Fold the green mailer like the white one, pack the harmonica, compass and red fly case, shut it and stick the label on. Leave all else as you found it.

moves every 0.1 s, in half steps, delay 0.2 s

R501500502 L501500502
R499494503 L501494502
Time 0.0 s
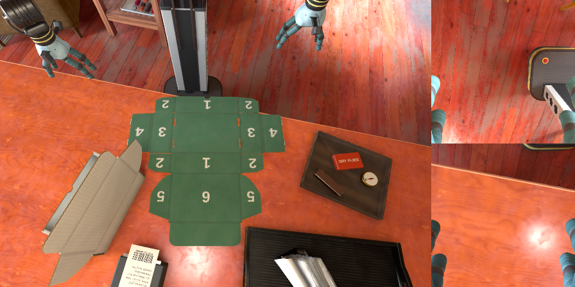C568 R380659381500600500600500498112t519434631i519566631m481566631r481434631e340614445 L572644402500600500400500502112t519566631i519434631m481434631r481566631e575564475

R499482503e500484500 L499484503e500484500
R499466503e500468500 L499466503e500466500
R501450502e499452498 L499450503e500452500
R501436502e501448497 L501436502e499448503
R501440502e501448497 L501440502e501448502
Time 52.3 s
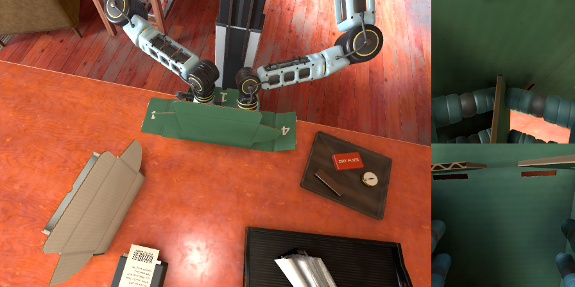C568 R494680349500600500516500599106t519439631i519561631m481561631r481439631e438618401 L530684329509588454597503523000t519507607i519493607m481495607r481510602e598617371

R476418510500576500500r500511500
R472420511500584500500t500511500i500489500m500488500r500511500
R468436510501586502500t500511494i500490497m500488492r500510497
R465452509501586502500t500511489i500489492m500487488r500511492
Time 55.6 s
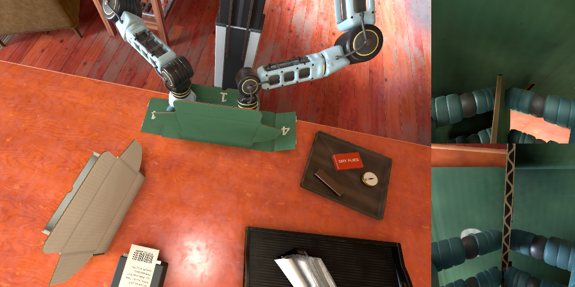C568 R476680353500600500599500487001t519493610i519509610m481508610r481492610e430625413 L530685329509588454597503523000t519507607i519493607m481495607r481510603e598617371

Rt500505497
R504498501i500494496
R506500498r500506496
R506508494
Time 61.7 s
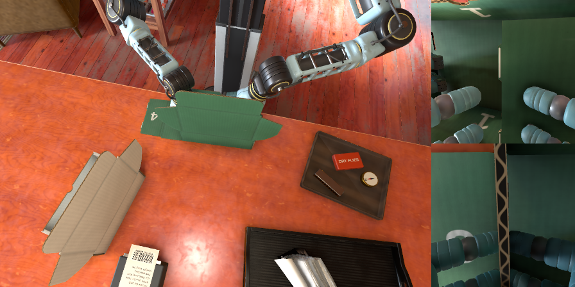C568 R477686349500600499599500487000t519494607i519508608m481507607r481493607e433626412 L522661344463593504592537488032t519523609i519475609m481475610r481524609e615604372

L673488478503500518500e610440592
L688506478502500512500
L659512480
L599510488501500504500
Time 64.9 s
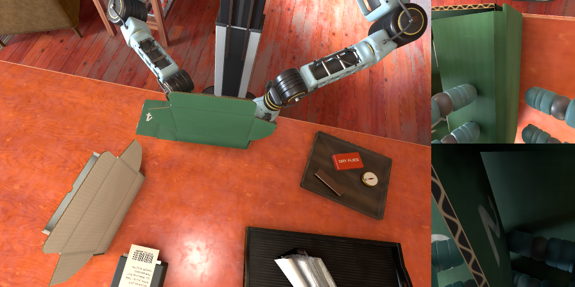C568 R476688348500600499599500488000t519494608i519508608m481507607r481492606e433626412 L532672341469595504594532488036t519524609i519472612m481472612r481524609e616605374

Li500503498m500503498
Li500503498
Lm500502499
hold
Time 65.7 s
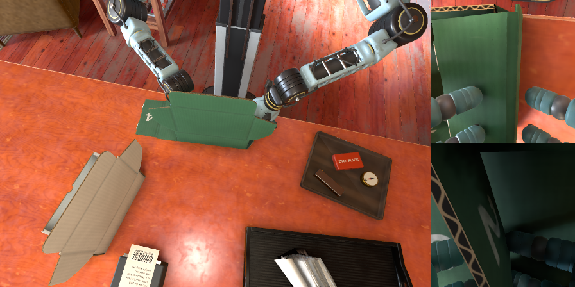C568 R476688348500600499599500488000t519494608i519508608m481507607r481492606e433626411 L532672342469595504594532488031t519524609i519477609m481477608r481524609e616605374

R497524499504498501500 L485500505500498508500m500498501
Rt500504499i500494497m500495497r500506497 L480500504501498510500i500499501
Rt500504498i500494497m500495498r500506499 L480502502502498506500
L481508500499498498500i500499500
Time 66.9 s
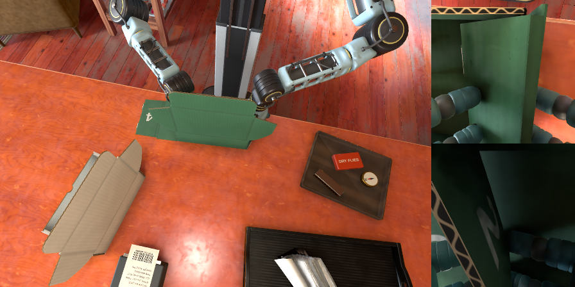C568 R477689348500600499599500489000t518494607i519508607m481506605r481493605e434626411 L529681343491600501599509489033t519525610i519476609m481475609r481525610e603609368

hold
Li500500501m500500502
Lt500498499m500499502
Lm500499503
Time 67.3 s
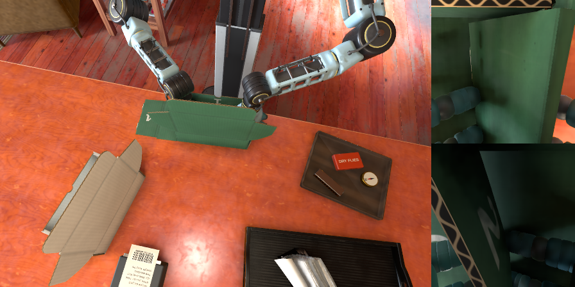C568 R477689348500600499599500488000t518494607i519508607m481506605r481493605e434626411 L529684343499600500599501489033t519525610i519476608m481476608r481525610e599610367

Li500502500m500501501r500498499
L505512496501500496500t500496498i500508497m500507497r500493496
L510516497500498494500t500492496i500512494m500513493r500488493
L513518496500498492500t500491496i500514493m500514493r500486493
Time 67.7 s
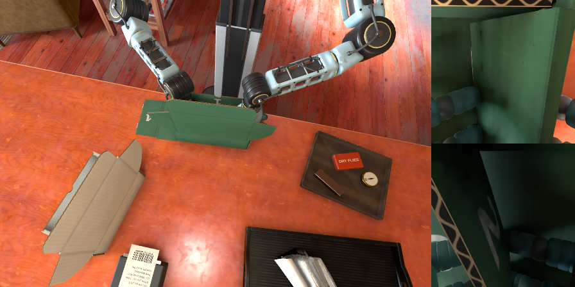C568 R477689348500600499599500488000t518494607i519508607m481506605r481493605e434626411 L529684343499600500599501489031t519524609i519477608m481477608r481524609e599610367

L511510496t500494497i500509495m500510495r500491496
L508506498498500494500t500493497i500508498m500509497r500492498
Lt500493497i500507498m500508498r500492498
L501502497t500494497i500507499m500507498r500493498
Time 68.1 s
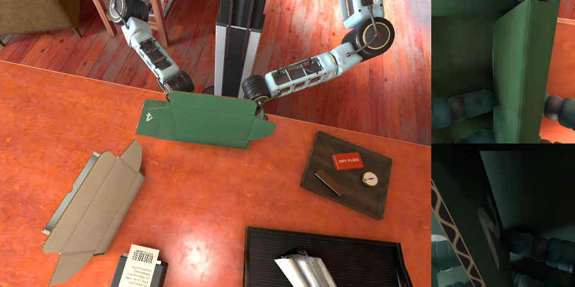C568 R477689348500600500599500489000t518494607i519508607m481507605r481493605e434626411 L532686342503600499599497490011t519516607i519488603m481488603r481513604e599610367

L499502498t500494497i500507498m500507498r500492498
L499506498t500496498
L499508498
L499514498m500506496
L499518498
L499518498
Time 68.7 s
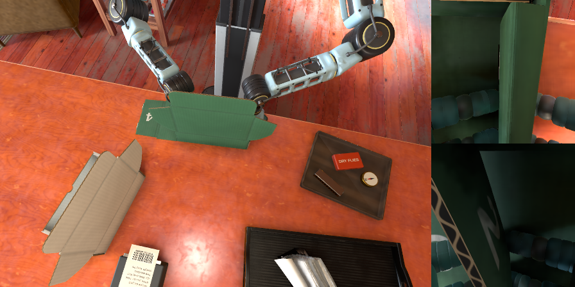C568 R477689348500600499599500488000t518494607i519508607m481507605r481493605e434626411 L532686342504600499599496490004t519512606i519492604m481491605r481511604e599610367

hold
Li500505498m500505498
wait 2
L500518500i500504499r500494499
L500520500503502501500t500498499i500503499m500504499r500495499
L501526502i500503500m500503499r500496500
L501532502i500502500
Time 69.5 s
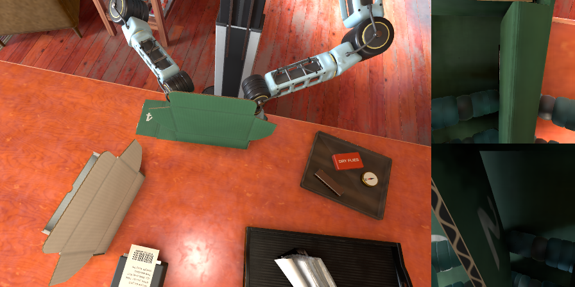C568 R477689348500600499599500488000t518494607i519508607m481507605r481493605e434626411 L532687342504600498599496490004t519512606i519492604m481491604r481511604e599610368

L501536502t500499500i500502501m500502500r500497501
L500538500
L500536500i500501502m500501502
L500538500
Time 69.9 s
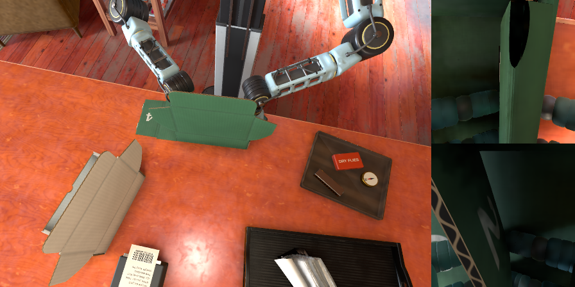C568 R477689348500600499599500488000t518494607i519508607m481507605r481493605e435626411 L532688342503600499599497489004t519512606i519492603m481492603r481512604e599611368

L502538499
hold
hold
L502536499501500497500t500499500i500500501m500501501r500498501
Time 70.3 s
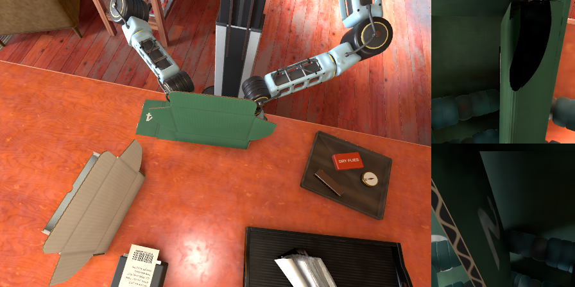C568 R477689348500600499599500488000t518494607i519508607m481507605r481493605e435626410 L532688342503600499599497489005t519513606i519492604m481491604r481512604e598611368

L504536499502500493500m500500501
L504536501501500491500t500500501i500499502m500499502r500499502
L506536500501500491500
Lr500499501
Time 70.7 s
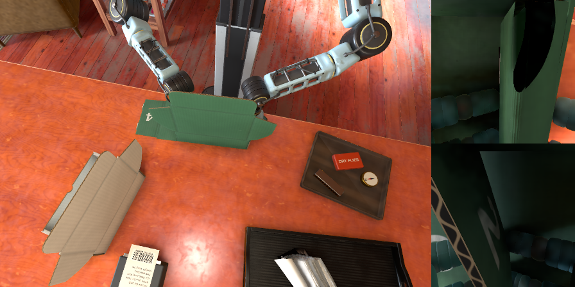C568 R476689348500600499599500488000t518494607i519508607m481507605r481493605e435626410 L532688343505600499599495489006t519513606i519491605m481491605r481512605e597611368

Lt500500501i500499501
L504534499501500496500m500500501
Lr500500501
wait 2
L502510499503500501500
L500490500502500506500r500500499e515490500
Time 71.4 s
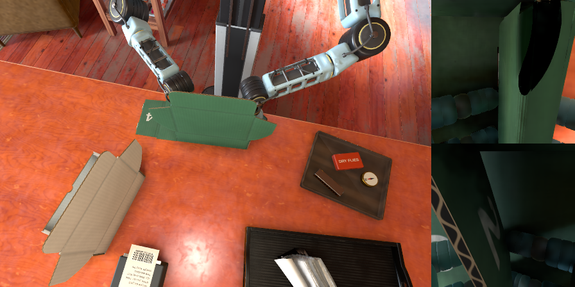C568 R476689348500600499599500488000t518494607i519508607m481507605r481493605e435626410 L532688342506600498599494489008t519513608i519490606m481490606r481513607e597611367

L498488501502500506500t500502500i500498500m500498500r500502499e515488500
Lt500505500i500496500m500496500r500504500
L497494499m500496499r500504500
Lt500502500r500502500
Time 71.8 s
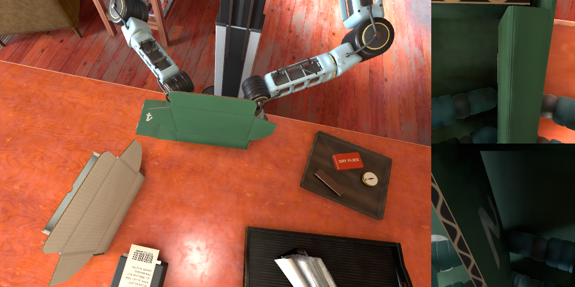C568 R476689348500600500599500488000t518494607i519508607m481507605r481493605e434626411 L532687343503600499599497489012t519515608i519487607m481487607r481515607e599610367

Li500499499
Li500499499
hold
hold
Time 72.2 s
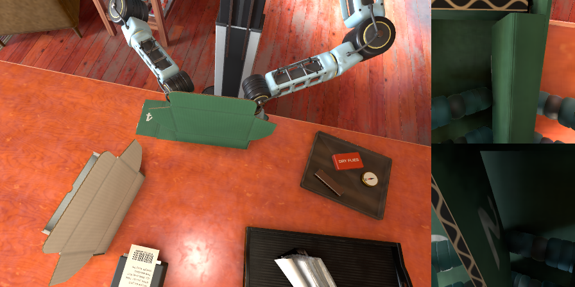C568 R476689348500600500599500489000t518494607i519508607m481507605r481493605e434626411 L532686343503600499599497489017t519518608i519485607m481484607r481517607e599610367

Lm500501499
Li500501500
L501502497
hold
L501502496
Lm500502499
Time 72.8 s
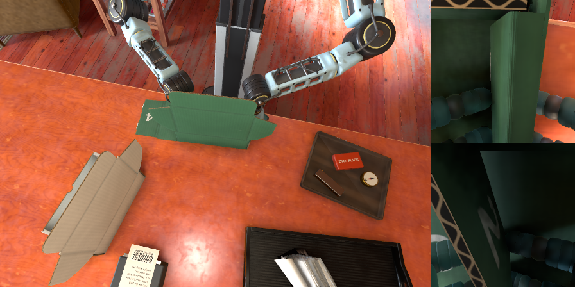C568 R476689348500600500599500489000t518494607i519508607m481507605r481493605e434626411 L532686343503600499599497489017t519518608i519484607m481484607r481517607e599610367

hold
hold
Lt500496501i500503502m500498502r500497502
L501502496499500498500
Lt500496501i500498502m500497502r500497502
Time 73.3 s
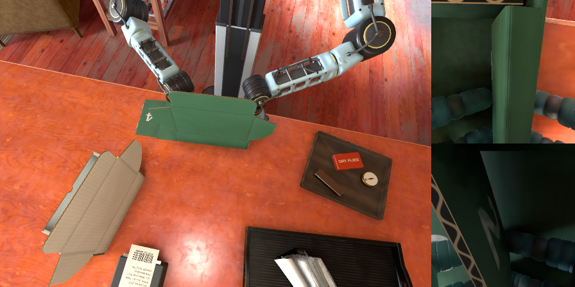C568 R476689348500600500599500489000t518494607i519508607m481507605r481493605e434626411 L532686343503600499599497489016t519517608i519485607m481485606r481516607e599610367

L501502496t500495500r500496501
Lt500495500m500499501r500495500
Lt500495500r500495500
Lt500501500r500495500
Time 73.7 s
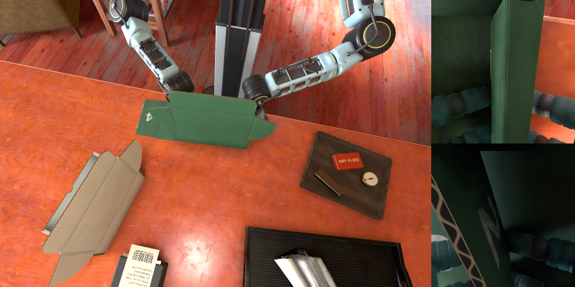C568 R476689348500600500599500489000t518494607i519508607m481507605r481493605e434626411 L532686342504600499599496489012t519512609i519484609m481482608r481512609e599609367

Lt500498498i500505498m500505498r500496498
Lt500492493i500514490m500513491r500489490
Lt500487489i500520484m500520484r500483483
Lt500488489i500518485r500482482
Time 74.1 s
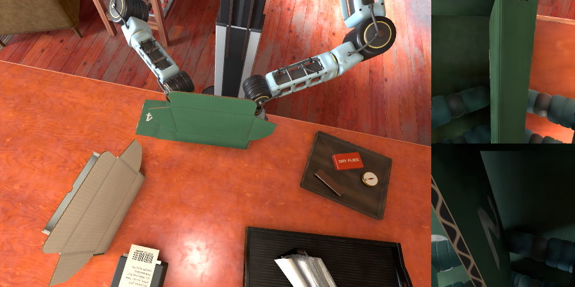C568 R477689348500600500599500489000t518494607i519508607m481507605r481493605e434626411 L533686342504600499599496489009t519510609i519485608m481484608r481509609e599609367

Lt500489491i500516487m500515488r500484484
L496502499t500491493i500513490m500512491r500486487
L496512499501500502500t500493495i500510493m500509494r500489490
L496520499t500494496i500508495m500507496r500491492
L496526499t500495498i500506497m500505498r500492494
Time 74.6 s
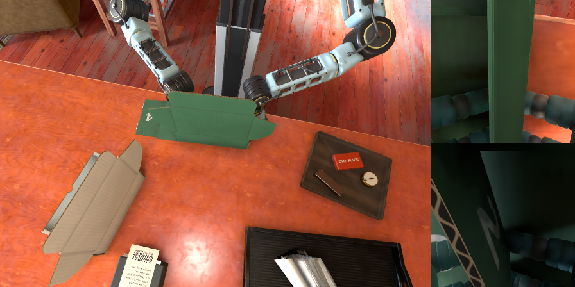C568 R476689348500600500599500489000t518494607i519508607m481507605r481493605e434626411 L533687342504600499599496490003t519508607i519489606m481488606r481507607e599610367

L496530499503500501500t500496498i500505498m500503499r500493495
L496534499i500505497m500504498r500494496
L496538499502500499500t500497499i500504498r500495497
L496540499i500504499m500503499r500495498
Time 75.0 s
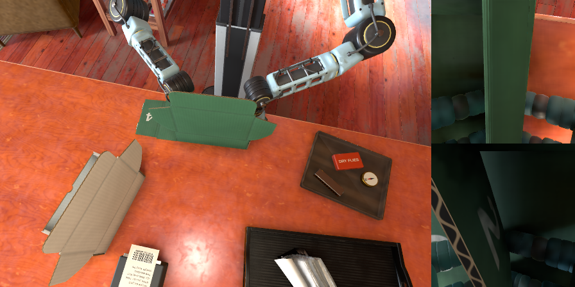C568 R476689348500600499599500488000t518494607i519508607m481507605r481493605e435626411 L533688342502600499599498490003t519508605i519488605m481488605r481507605e599610368

L497540499i500503500m500503500
Lt500497501m500502501
Lr500496500
Li500503501
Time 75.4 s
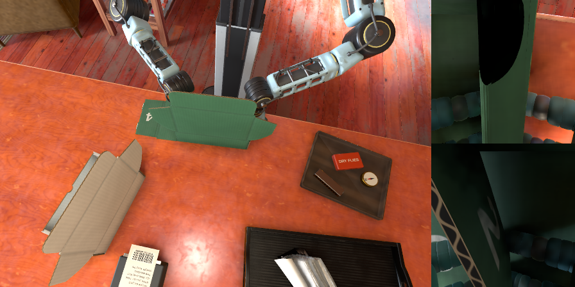C568 R477689348500600499599500488000t518494607i519508607m481507605r481493605e435626410 L533688342501600499599499489003t519508605i519488604m481488603r481508604e599610368

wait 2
L497538499502500493500m500502501
L499536498501500489500t500498500i500502501m500501501r500497501
L499536498500500485500
L499536498499500484500m500501501
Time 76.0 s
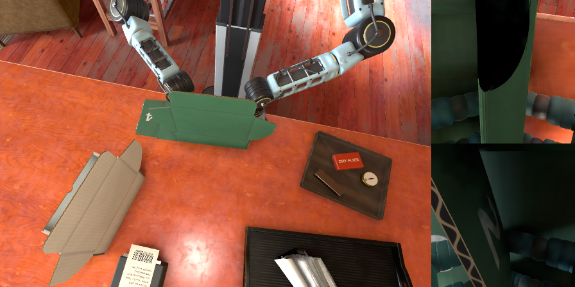C568 R477689348500600499599500488000t518494607i519508607m481507605r481493605e435626410 L533688342502600499599498489004t519508606i519488604m481487604r481508604e599610368

Lt500498501i500501502
Lr500498501
Lm500501501
hold
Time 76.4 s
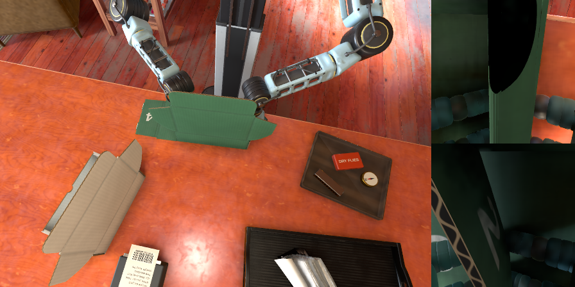C568 R477689348500600499599500488000t518494607i519508607m481507605r481493605e435626410 L533688342505600498599495489004t519508607i519487605m481487605r481508605e598610367

Lt500499500
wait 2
L500528500t500498499i500504499m500503500r500496499
L500518500501500489500
L502508499i500505498m500504499r500496498
L502502499
L502500499
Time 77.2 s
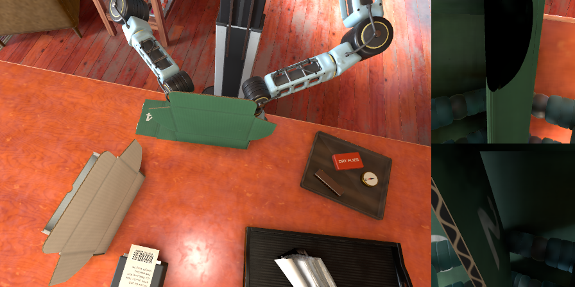C568 R476689348500600500599500488000t518494607i519508607m481507605r481493605e435626411 L533688342506600498599494489005t519508607i519487606m481486605r481507606e598610367

hold
hold
hold
L499506498501500496500t500497498
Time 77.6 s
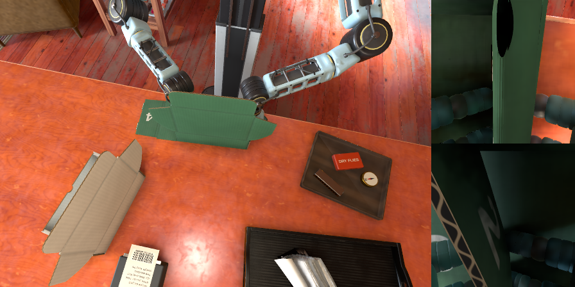C568 R476689348500600500599500488000t518494607i519508607m481507605r481493605e434626411 L533688342508600499599492489005t519508607i519487607m481486606r481507607e597610367

L499510498
L499516498
L500524500
L500530500
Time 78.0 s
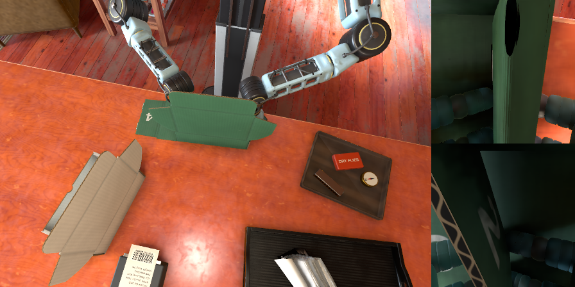C568 R476689348500600500599500488000t518494607i519508607m481507605r481493605e434626411 L533688342510600499599490489005t519508607i519487607m481486606r481507607e596610367

L502534499
L502536499
L502538499
hold
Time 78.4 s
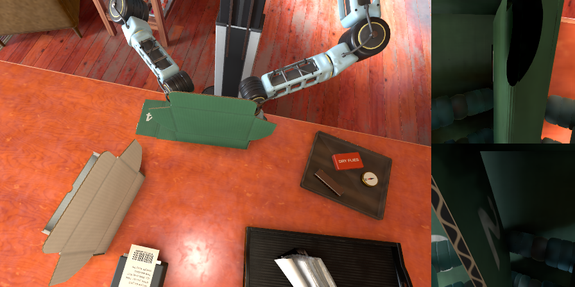C568 R476689348500600499599500488000t518494607i519508607m481507605r481493605e435626410 L533688342509600498599491490004t519508607i519487606m481487605r481508606e596610367

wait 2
Lt500499499i500502500m500501501r500497499
Lt500499500i500501501m500500502r500499500
L504538499t500500501i500500501m500499502
L504536499i500499502m500498502r500500501
L504528499
L504516499r500500501
L504506499i500499501m500499501r500500501
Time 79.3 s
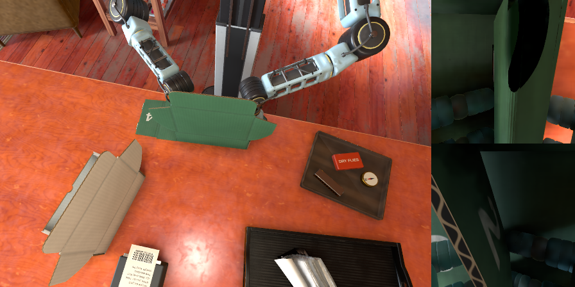C568 R476689348500600499599500488000t518494607i519508607m481507605r481493605e435626410 L533688342509600498599491489006t519509608i519487606m481486606r481509606e596611367

L502498499t500501500
L502496499
hold
hold
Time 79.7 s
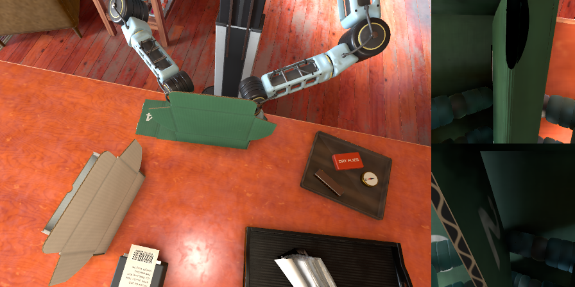C568 R476689348500600500599500488000t518494607i519508607m481507605r481493605e434626411 L533688342510599499599490489008t519509608i519485608m481484608r481509608e596610367

hold
Lr500501500
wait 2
Lm500499500
Rt500503499i500495498m500496500r500504500 L499504498t500499500m500501500r500499500
R498508501t500501500i500498499m500499500r500502500 L499516498t500496498i500506496m500506497r500494497
R497498499t500499500i500501500m500501500r500499500 L499528498t500493495i500512492m500511492r500490492
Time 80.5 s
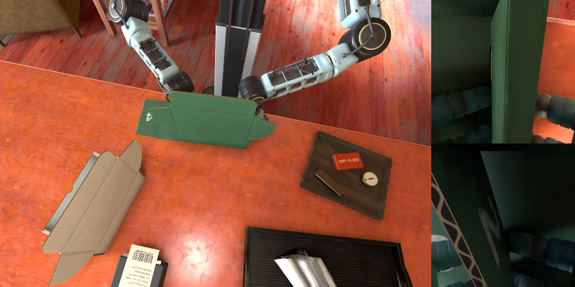C568 R476689348500600500599500489000t518494607i519508607m481507605r481493605e434626411 L534687342511599499599489489009t519510608i519485609m481483608r481510608e596610367

Rt500497500i500503500m500503500r500497500 Lt500492494i500514490m500513490r500488490
R499502498500500500500t500495499i500505499m500504500r500495500 L500500500i500512492m500511492
Rt500484500i500515500m500516502r500484502 Li500511492r500490492
R502502499t500484501m500516503r500484504
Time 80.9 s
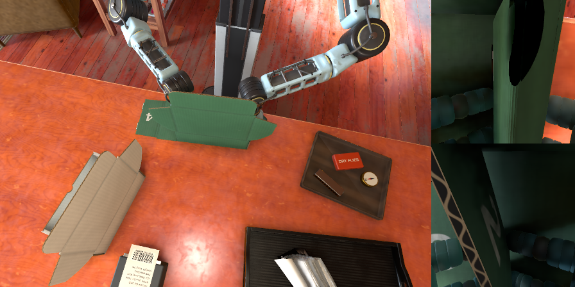C568 R476689348500600500599500489002t518492608i519510608m481509606r481491605e434626411 L533688342510599498599490489004t519508607i519488607m481487606r481507606e596611367

Rt500487502i500512502m500511503r500488503
Rt500492502i500508502m500505502r500496502
Rm500503501r500498501
R497498505m500503501 L501502502
